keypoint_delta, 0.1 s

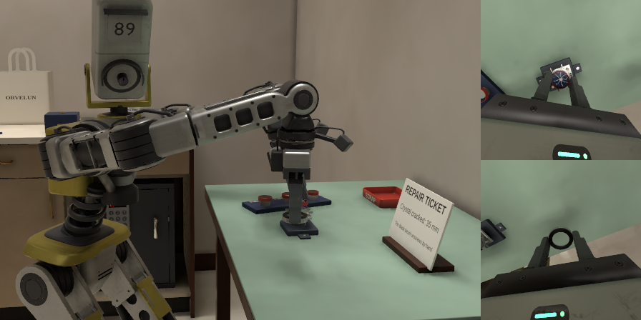R 102 309 1064, 0 100 0, -7 0 -100, 45. L 135 340 1293, 27 96 -12, -39 0 -92, 34. Base. Camera 419, 0 20 98, 100 -1 0

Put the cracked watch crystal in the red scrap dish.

R500500500499500490500500510 L519485519505499506499499499 B500500500
